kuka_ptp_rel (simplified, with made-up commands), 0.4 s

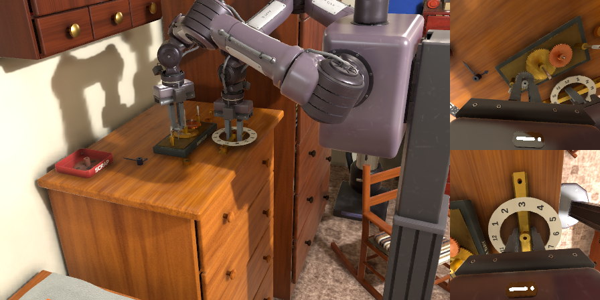R joints 114 25 -121 108 -64 15 -104, 448 -93 12, 0 0 -100, -100 -8 0, 24. L joints 114 -3 -125 60 -70 38 122, 586 10 82, 0 0 -100, -51 -86 0, 13. Torso joints 763. Base. Camera -125 1020 574, 43 -79 -43, -89 -46 -4

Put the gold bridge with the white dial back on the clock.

R: GRIP(10.0)
L: PTP_REL {A1 -0.99, A2 0.14, A3 0.03, A4 0.12, A5 0.57, A6 -0.96, A7 0.32}
L: GRIP(0.3)
